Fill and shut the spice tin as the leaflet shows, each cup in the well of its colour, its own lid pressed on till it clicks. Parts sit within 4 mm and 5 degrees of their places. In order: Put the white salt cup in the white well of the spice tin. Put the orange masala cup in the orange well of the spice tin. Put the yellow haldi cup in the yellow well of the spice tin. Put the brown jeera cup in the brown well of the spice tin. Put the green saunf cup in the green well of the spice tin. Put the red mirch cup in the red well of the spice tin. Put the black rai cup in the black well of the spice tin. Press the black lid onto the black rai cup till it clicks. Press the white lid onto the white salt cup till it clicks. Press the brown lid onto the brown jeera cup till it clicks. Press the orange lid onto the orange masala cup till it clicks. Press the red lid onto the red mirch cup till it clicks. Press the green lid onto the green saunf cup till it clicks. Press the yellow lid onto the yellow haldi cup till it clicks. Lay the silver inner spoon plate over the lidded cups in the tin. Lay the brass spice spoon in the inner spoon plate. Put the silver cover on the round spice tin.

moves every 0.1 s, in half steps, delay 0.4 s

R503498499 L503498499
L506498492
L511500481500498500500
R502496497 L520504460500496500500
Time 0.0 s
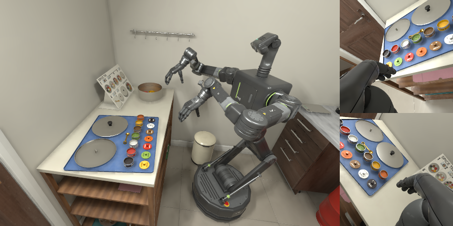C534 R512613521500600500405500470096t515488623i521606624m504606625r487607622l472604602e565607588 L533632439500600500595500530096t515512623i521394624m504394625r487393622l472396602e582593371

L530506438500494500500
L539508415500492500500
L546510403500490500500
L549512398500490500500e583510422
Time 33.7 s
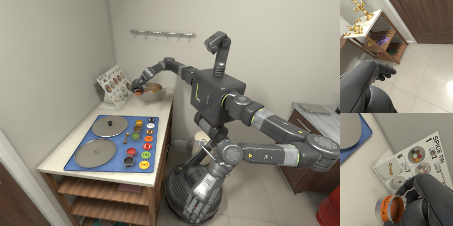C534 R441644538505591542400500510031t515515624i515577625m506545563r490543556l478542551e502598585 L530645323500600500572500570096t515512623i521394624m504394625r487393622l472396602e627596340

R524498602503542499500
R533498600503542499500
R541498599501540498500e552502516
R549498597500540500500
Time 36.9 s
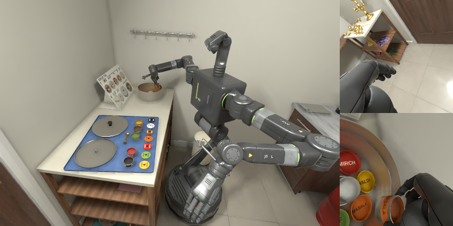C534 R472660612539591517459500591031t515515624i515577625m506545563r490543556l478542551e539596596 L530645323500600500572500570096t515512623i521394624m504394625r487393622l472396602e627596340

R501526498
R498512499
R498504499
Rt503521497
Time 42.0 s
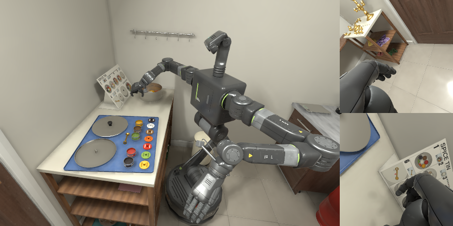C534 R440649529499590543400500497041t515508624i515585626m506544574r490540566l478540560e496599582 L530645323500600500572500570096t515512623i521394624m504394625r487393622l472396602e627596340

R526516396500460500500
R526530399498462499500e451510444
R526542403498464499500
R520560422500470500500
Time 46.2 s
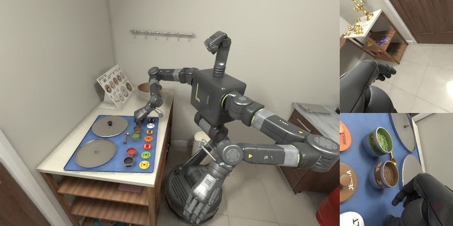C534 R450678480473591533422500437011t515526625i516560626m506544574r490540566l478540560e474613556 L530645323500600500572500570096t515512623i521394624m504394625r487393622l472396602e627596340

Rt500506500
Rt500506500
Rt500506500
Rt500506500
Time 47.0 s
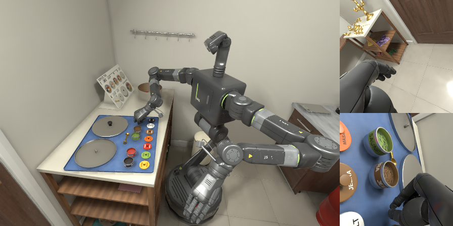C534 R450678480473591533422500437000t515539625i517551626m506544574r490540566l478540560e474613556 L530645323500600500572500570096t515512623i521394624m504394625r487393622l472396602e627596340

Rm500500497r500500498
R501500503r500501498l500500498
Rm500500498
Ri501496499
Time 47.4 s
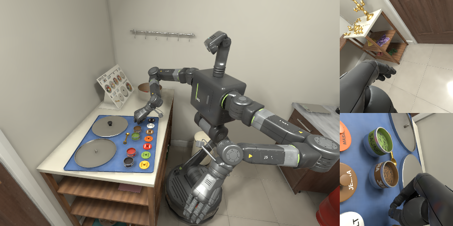C534 R450678480473591533422500437000t515540625i517551625m506544571r490540563l479540557e474613556 L530645323500600500572500570096t515512623i521394624m504394625r487393622l472396602e627596340

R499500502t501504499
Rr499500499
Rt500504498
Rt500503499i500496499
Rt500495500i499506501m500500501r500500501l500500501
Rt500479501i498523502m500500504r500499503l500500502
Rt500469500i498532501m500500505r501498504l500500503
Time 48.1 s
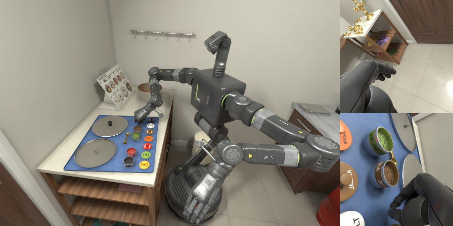C534 R450679480473591533422500437000t515540624i517551626m506544569r490541561l479540555e474613556 L530645323500600500572500570096t515512623i521394624m504394625r487393622l472396602e627596340

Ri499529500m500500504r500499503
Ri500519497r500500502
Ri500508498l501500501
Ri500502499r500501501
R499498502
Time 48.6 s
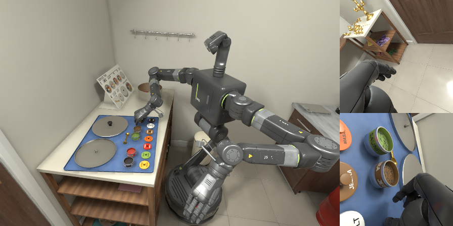C534 R450679480473591533422500437028t515516625i515574628m506544573r490540564l478540558e474613556 L530645323500600500572500570096t515512623i521394624m504394625r487393622l472396602e627596340

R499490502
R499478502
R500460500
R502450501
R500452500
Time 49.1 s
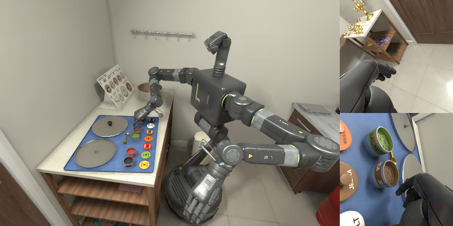C534 R450678480473591533422500437042t515507624i515586626m506544574r490540566l479540559e474613556 L530645323500600500572500570096t515512623i521394624m504394625r487393622l472396602e627596340

R499466502
R499482502
R499494502
hold
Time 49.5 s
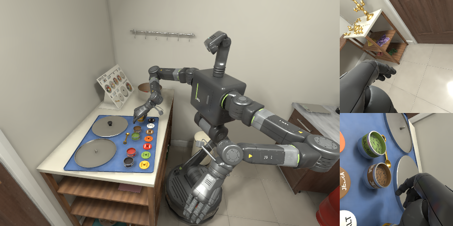C534 R450672480473591533422499437042t515507624i515586626m506544574r490540566l479540559e474610557 L530645323500600500572500570096t515512623i521394624m504394625r487393622l472396602e627596340

hold
R499500504500494500500
R500498510500488500500
R502498518500476500500
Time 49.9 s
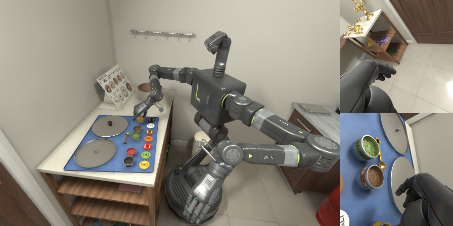C534 R450667481473591533422500437042t515507624i515586626m506544574r490540566l479540559e474608558 L530645323500600500572500570096t515512623i521394624m504394625r487393622l472396602e627596340

R503498524500468500500
R503500531500462500500
R503500531500460500500
R503500531498458499500
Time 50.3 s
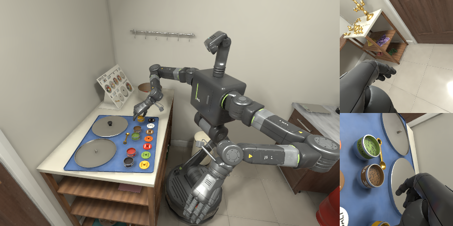C534 R450667481472590532424500434042t515507624i515586626m506544574r490540566l479540559e475608560 L530645323500600500572500570096t515512623i521394624m504394625r487393622l472396602e627596340

R501498530498458499500
R500498532498460499500
R501500530500460500500
R501500530501460498500
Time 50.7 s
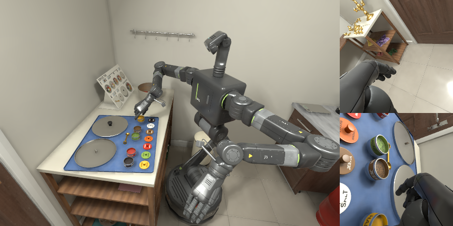C534 R451667487464590524445500416042t515507624i515586626m506544574r490540566l479540559e484605571 L530645323500600500572500570096t515512623i521394624m504394625r487393622l472396602e627596340

R501500527501462498500
R500498522500470500500
R500500514499480502500
R498500506500490500500
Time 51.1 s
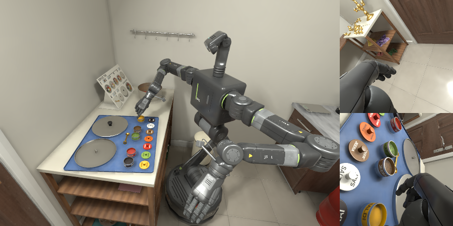C534 R451667492459590513471500404042t515507624i515586626m506544574r490540566l479540559e495602581 L530645323500600500572500570096t515512623i521394624m504394625r487393622l472396602e627596340

hold
hold
hold
hold
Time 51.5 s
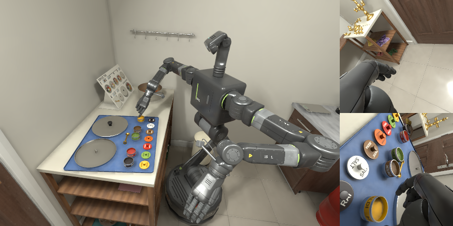C534 R452667496457590505489500401042t515507624i515586626m506544574r490540566l479540559e502600585 L530645323500600500572500570096t515512623i521394624m504394625r487393622l472396602e627596340

hold
R502510501
R503522499
R503540499
R500550500
R500544500
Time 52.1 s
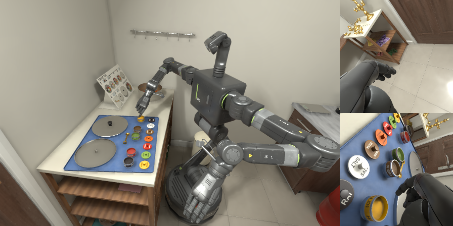C534 R451667496458591505489500401042t515507624i515586626m506544574r490540566l479540559e502600585 L530645323500600500572500570096t515512623i521394624m504394625r487393622l472396602e627596340

R500532500
R500516500
hold
hold
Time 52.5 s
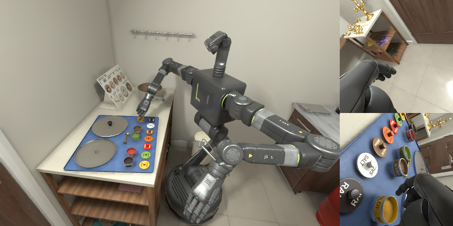C534 R452675496458591505489500401042t515507624i515586626m506544574r490540566l479540559e500601584 L530645323500600500572500570096t515512623i521394624m504394625r487393622l472396602e627596340

Rt500503500i500499500
Rt500505500i500497500
Ri500497500
Rt500504500i500496500
Rt500503500i500496500
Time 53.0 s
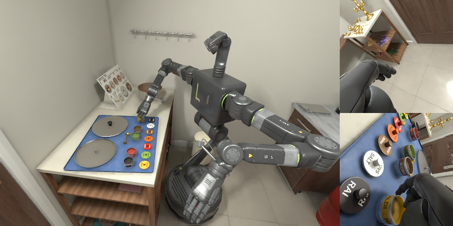C534 R452678496458591505489500401042t515507624i515586626m506544574r490540566l479540559e499602583 L530645323500600500572500570096t515512623i521394624m504394625r487393622l472396602e627596340

Rt500503500i500496500
Rt500503500i499495500
R498500499t501500500i500499500
Rt501507499i501493499m500500499r500500499
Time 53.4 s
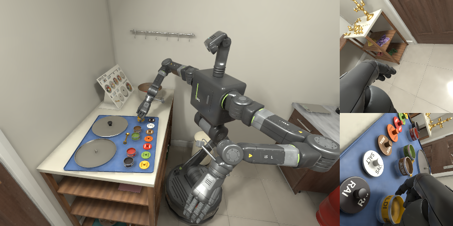C534 R452678496458591505489500401035t515513624i515582626m506544574r490540566l479540559e499602583 L530645323500600500572500570096t515512623i521394624m504394625r487393622l472396602e627596340

Rt501515498i502485498m500500497r500500497l500500497
Rt501521496i502481496
Rt501520497m500500497r500500497
Rt501522496i502479496m500500497r500500497l501501498
Rm500500497l501501498
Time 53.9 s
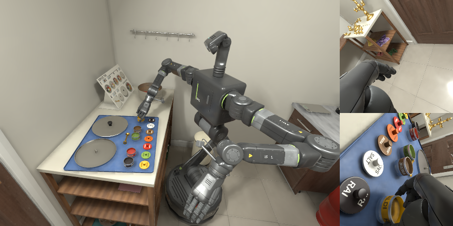C534 R452678496458591505489500401033t515514624i515579626m506544574r490540566l479540559e499602583 L530645323500600500572500570096t515512623i521394624m504394625r487393622l472396602e627596340

Rm500500497r500500497l500501498
Rm500500497l500500498
Rm500500497r500501497l500500498
hold
R496500499m500500497r500501498l500501498
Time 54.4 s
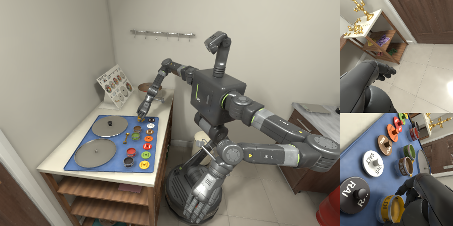C534 R452678496458591505489500401030t515515624i516578625m506544569r490540561l479540555e499602583 L530645323500600500572500570096t515512623i521394624m504394625r487393622l472396602e627596340

hold
Rm500501498r499501499
hold
hold
R498486499t502522496r500501499
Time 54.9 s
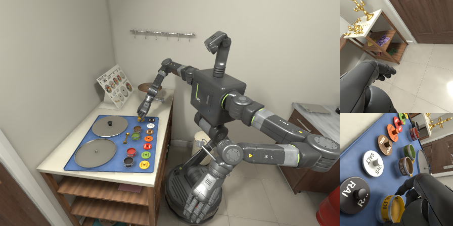C534 R452678496458591505489500401030t515515624i516578625m506544565r490541558l479541552e499602583 L530645323500600500572500570096t515512623i521394624m504394625r487393622l472396602e627596340

R500468500
R499438502
R501416506500502500500
R499394516500506500500
R502392533500512500500
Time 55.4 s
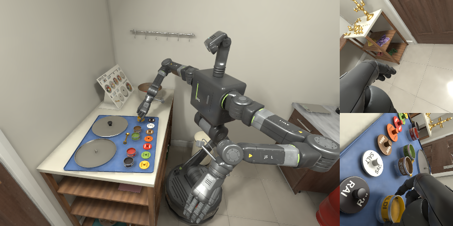C534 R452678496458591505489500401031t515515624i516578625m506545562r490542556l478542551e499602583 L530645323500600500572500570096t515512623i521394624m504394625r487393622l472396602e627596340

R503400556498520499500e569492533
R503418577498528499500e583500535
R503442597500536500500e595510532
R504464607500540500500
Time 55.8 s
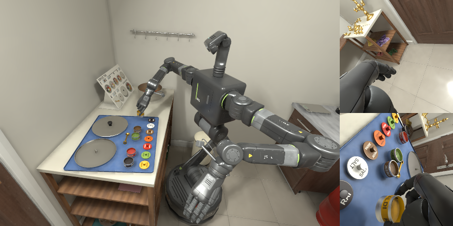C534 R452665496458591505489500401031t515515624i516578625m506545562r490543556l478542551e504599587 L530645323500600500572500570096t515512623i521394624m504394625r487393622l472396602e627596340

R505484613501542498500
R503494612501542498500
R500498612501542498500
R500500612500542500500e584506502
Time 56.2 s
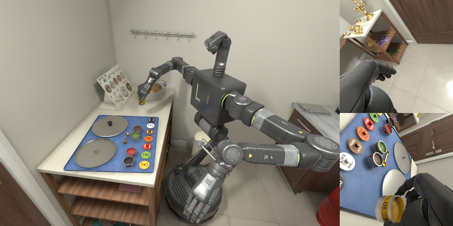C534 R453647509459591511474499404031t515515624i516578625m506545562r490543556l478542551e521598593 L530645323500600500572500570096t515512623i521394624m504394625r487393622l472396602e627596340

R503500612502540501500e577508497
R505500613503540499500e567508495
R503498612501540498500e559504495
R502498613500542500500e549502493
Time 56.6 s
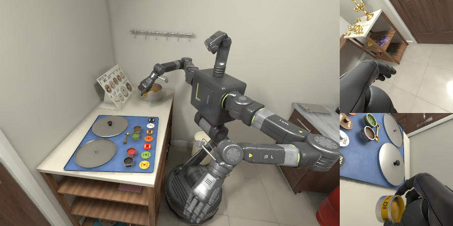C534 R454644531464591522448499415031t515515624i516578625m506545562r490543556l478542551e540599596 L530645323500600500572500570096t515512623i521394624m504394625r487393622l472396602e627596340

R501500610500542500500e543500494
R500498612502542501500e533500494
R503500612501542498500e523504494
R502498613501542498500e519504496
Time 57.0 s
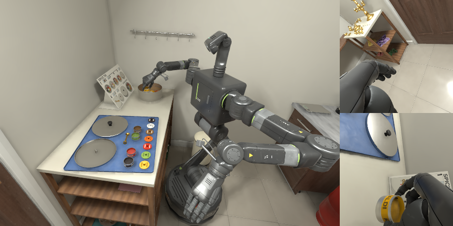C534 R455644557473591532424500435031t515515624i516578625m506545562r490543556l478542551e553600595 L530645323500600500572500570096t515512623i521394624m504394625r487393622l472396602e627596340

R502498613500540500500e509502497
R502498613502540501500e508498498
R503500612503542499500
R503504609503540499500
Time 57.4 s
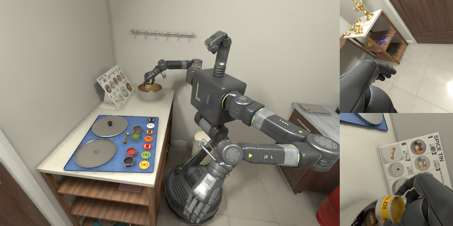C534 R456644577481591538410499456031t515515624i516578625m506545562r490543556l478542551e560601594 L530645323500600500572500570096t515512623i521394624m504394625r487393622l472396602e627596340

R500514602500538500500e483506503
R501526590500532500500e483512503
R501532559502522501500
R499528526503510499500
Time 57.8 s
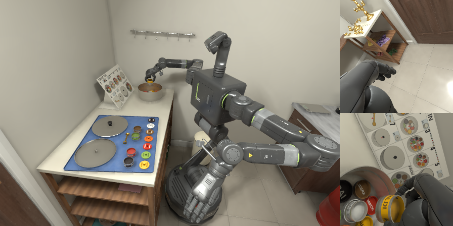C534 R458644603495591541401500487031t515515624i516578625m506545562r490543556l478542551e561601594 L530645323500600500572500570096t515512623i521394624m504394625r487393622l472396602e627596340

R498518503
R497506498
hold
R499498497
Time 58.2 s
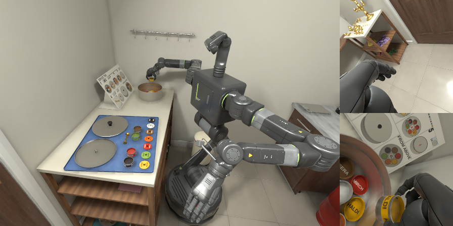C534 R459648620503591541400500508031t515515624i516578625m506545562r490543556l478542551e558602594 L530645323500600500572500570096t515512623i521394624m504394625r487393622l472396602e627596340

hold
R499504497
R501514496
R499534494
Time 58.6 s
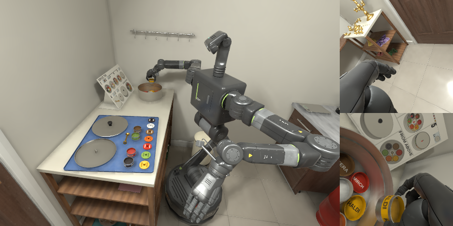C534 R459651622505591542401500510031t515515624i516578625m506545562r490543556l478542551e558602594 L530645323500600500572500570096t515512623i521394624m504394625r487393622l472396602e627596340

R498558496
R499578497e496526499 Le502498501
R498586499
R498580499
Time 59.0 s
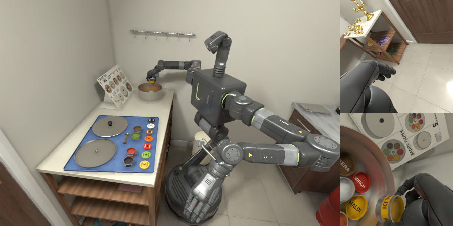C534 R459653621505591542401500510031t515515624i516578625m506545562r490543556l478542551e558602594 L530645323500600500572500570096t515512623i521394624m504394625r487393622l472396602e627596340

R498564499t503522496i501480496
R499546497
R499532497
R499518497
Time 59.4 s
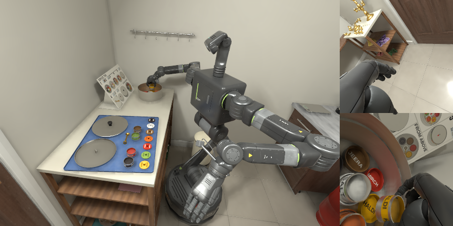C534 R459667621505591542401500510031t515515624i516578625m506545562r490543556l478542551e557606594 L530645323500600500572500570096t515512623i521394624m504394625r487393622l472396602e627596340

R499508497
hold
hold
hold
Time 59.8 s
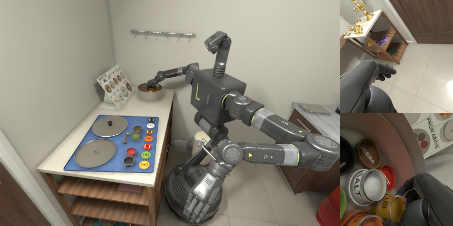C534 R459678621504591542401500510031t516515624i514577625m506545562r490543556l478542551e555609594 L530645323500600500572500570096t515512623i521394624m504394625r487393622l472396602e627596340

Rt500511499i501489499
Rt501500500i500499500
Rt500499500i500501500
Rt500498500i500501500
Rt500498500i500501500
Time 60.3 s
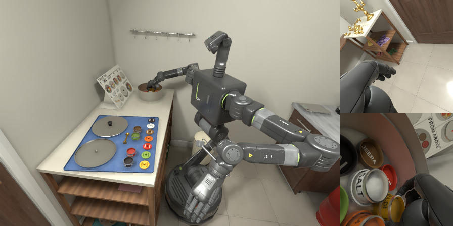C534 R459678621504591542401500510031t515515624i514578625m506545562r490543556l478542551e555609594 L530645323500600500572500570096t515512623i521394624m504394625r487393622l472396602e627596340

Rt501497500i500502500
Rt501495500i501504500m500499504r500500503l500499501
Rt501495500m500499506r500499504l501498505
Rt501494500i501502500m500500507r500498507l500499504
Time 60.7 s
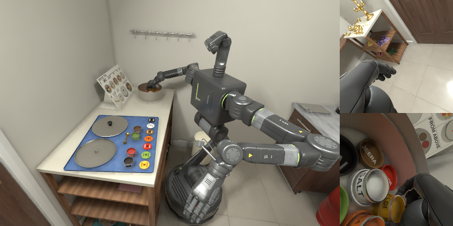C534 R459678621505591542401500510034t515514624i514580625m506545562r490543556l478542551e555609594 L530645323500600500572500570096t515512623i521394624m504394625r487393622l472396602e627596340

Rm500500506l500499503
Rt501495500m500500505r500501503l500500502
Rt501495500m500500504r500500502
Rr500500502l500500502
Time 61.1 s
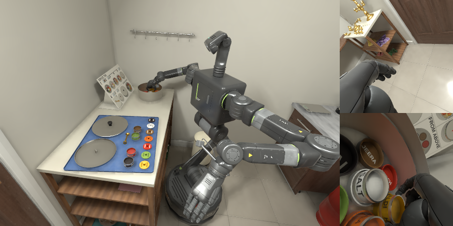C534 R459678621505591542401500510036t515512624i515583625m506544565r490542557l478541552e555609594 L530645323500600500572500570096t515512623i521394624m504394625r487393622l472396602e627596340

Rm500500501
Rt502496500r500500501l500500502
R500498500t503496500r500499501l501500501
R500486500l501500501
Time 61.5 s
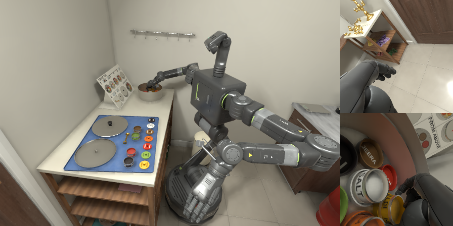C534 R459678621505591542401500510039t514510624i515584625m506544573r490541564l478540557e554609594 L530645323500600500572500570096t515512623i521394624m504394625r487393622l472396602e627596340

R501470498t503496500e511500498
R499438497t501499500l500499501
R498410496t499501500i500502500
R494390491
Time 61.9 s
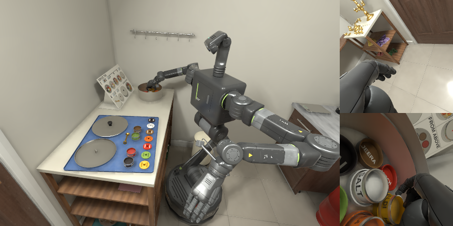C534 R459678621505591542401501510041t515508625i515584625m506544574r490540566l478540559e554609594 L530645323500600500572500570096t515512623i521394624m504394625r487393622l472396602e627596340

R489388480499500502500e506474502 Le501500503
R476410450497500501500t499501500e489488502
R464442419493500500500
R452472397491500499500
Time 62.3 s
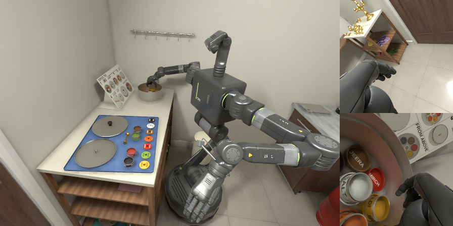C534 R459668621504591542401500510043t517506624i515585625m506544574r490540566l478539560e557606594 L530645323500600500572500570096t515512623i521394624m504394625r487393622l472396602e627595340

R450488390490502500500
R448498386492500502500
R449500387492500502500e429502504
R452500387490500500500e426502498
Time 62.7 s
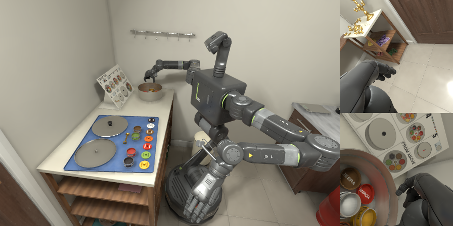C534 R454649610504592539401500510042t515507624i515586625m506544574r490540566l478539560e555602595 L530645323500600500572500570096t515512623i521394624m504394625r487393622l472396602e627596340

R454498383490500500500e421500494
R462498383490500500500
R467498382490500500500
R475498378490500500500
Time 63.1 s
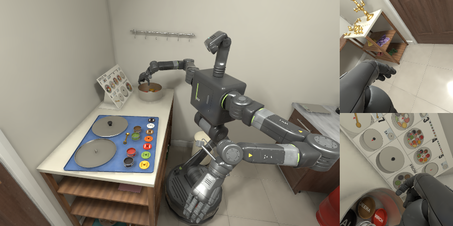C534 R445649587503594534401500511042t515508624i515586625m506544574r490540566l478539560e543602596 L530645323500600500572500570096t515512623i521394624m504394625r487393622l472396602e627596340

R482498378490500500500
R486498376490500500500
R491500377490500500500
R492500378490500500500
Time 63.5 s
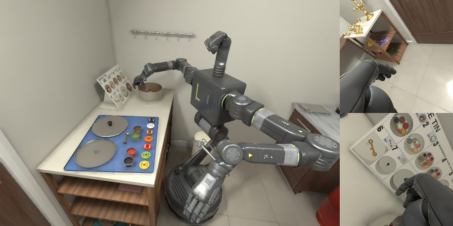C534 R438649567503596528401500511042t515508624i515586625m506544574r490540566l478539560e527601595 L530645323500600500572500570096t515512623i521394624m504394625r487393622l472396602e627596340

R495500377490500500500
R499498378490500500500
R505500377490500500500e417486445
R513498380490498500500e420484440 Le500504500
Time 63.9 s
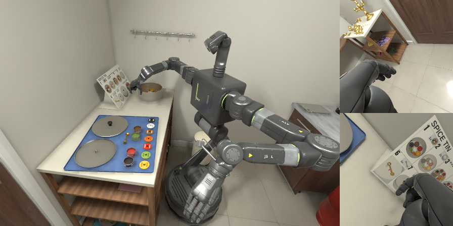C534 R435649540502598521401500511042t515508624i515586625m506544574r490540566l478539560e510598590 L530645323500600500572500570096t515512623i521394624m504394625r487393622l472396602e627595340

R520498380490498500500
R528500383492500502500
R532500383492500502500
R534508385490500500500e433492414
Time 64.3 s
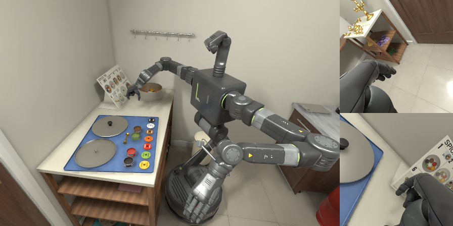C534 R435649518502599515401500511042t515508624i515586625m506544574r490540566l478539560e494597580 L530645323500600500572500570096t515512623i521394624m504394625r487393622l472396602e627595340

R534516385490500500500
R533526386490500500500
R531538395490500500500
R526558416
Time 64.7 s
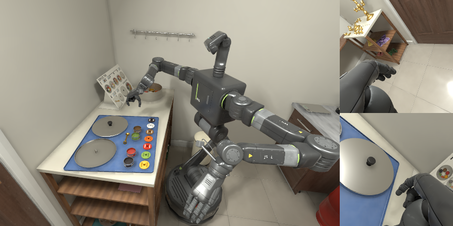C534 R441649492501600508401500511042t515508624i515586625m506544574r490540566l478539560e479595566 L530645323500600500572500570096t515512623i521394624m504394625r487393622l472396602e627596340

R519570438494500501500
R511562466
R504544488
R500522500
